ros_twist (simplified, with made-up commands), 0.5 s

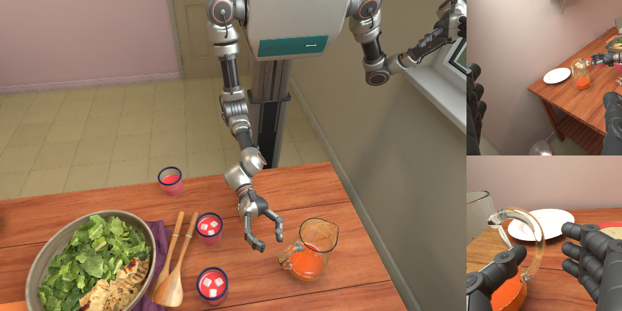R 753 -213 155, 96 25 -12, 24 -97 -6, 38, tips 0 -29 145, 23 27 146, 0 27 146, -23 27 146. L 336 434 501, 80 -60 -7, -57 -72 -41, 126, tips 0 76 145, 23 -74 147, 0 -74 147, -23 -74 147. Base. Camera 1084 -361 890, -67 9 -73, 14 99 -1

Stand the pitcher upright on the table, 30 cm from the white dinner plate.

right_twist: {linear: {x: -0.069, y: -0.053, z: 0.073}, angular: {x: -0.07, y: 0.27, z: 0.00}}
right_gripper: {position: 0.038}
right_thumb: {thumb_x: 0.000, thumb_y: 0.000, thumb_z: 0.000}
right_index: {index_x: 0.000, index_y: 0.000, index_z: 0.000}
right_middle: {middle_x: 0.000, middle_y: 0.000, middle_z: 0.000}
right_ring: {ring_x: 0.000, ring_y: 0.000, ring_z: 0.000}
left_twist: {linear: {x: 0.000, y: 0.000, z: 0.000}, angular: {x: 0.00, y: 0.00, z: 0.00}}
left_gripper: {position: 0.126}
left_thumb: {thumb_x: 0.000, thumb_y: 0.000, thumb_z: 0.000}
left_index: {index_x: 0.000, index_y: 0.000, index_z: 0.000}
left_middle: {middle_x: 0.000, middle_y: 0.000, middle_z: 0.000}
left_ring: {ring_x: 0.000, ring_y: 0.000, ring_z: 0.000}
cmd_vel: {linear: {x: 0.000, y: 0.000}, angular: {z: 0.000}}
